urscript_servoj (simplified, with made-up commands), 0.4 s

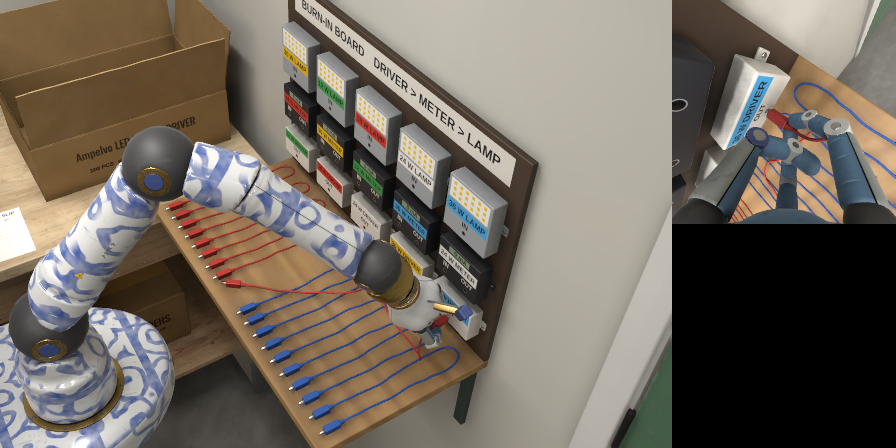R joints 17 30 -17 97 48 33 114, 610 -240 70, 54 0 -84, -84 0 -54, 20, tips 0 28 99, 9 10 144, -6 13 142. Torso joints 527. Base. Camera 25 -831 1053, 40 61 -68, 85 -53 2
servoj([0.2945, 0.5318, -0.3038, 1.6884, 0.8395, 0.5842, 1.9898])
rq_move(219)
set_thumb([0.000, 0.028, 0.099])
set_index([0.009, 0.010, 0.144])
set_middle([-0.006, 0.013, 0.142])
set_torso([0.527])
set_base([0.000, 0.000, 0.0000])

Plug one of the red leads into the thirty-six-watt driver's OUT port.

servoj([0.2835, 0.5474, -0.3007, 1.6645, 0.8410, 0.5830, 2.0033])
rq_move(244)
set_thumb([0.000, 0.027, 0.100])
set_index([-0.001, 0.000, 0.138])
set_middle([-0.001, 0.003, 0.139])
set_base([0.000, 0.000, -0.0003])
